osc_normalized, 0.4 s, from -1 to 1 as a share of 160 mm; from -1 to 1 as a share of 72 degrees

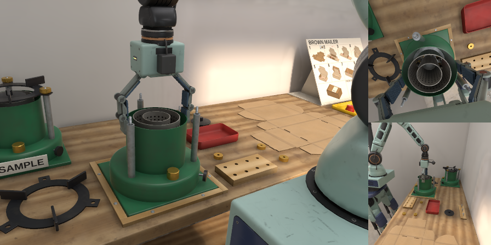R 431 104 137, 0 -1 -100, 1 -100 1, 134. Base. Camera -112 361 398, 79 -48 -39, -50 -87 5

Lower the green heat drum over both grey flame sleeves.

[0.001, -0.004, -0.007, 0.000, 0.000, 0.000, -1.00, 0.000, 0.000, 0.000]
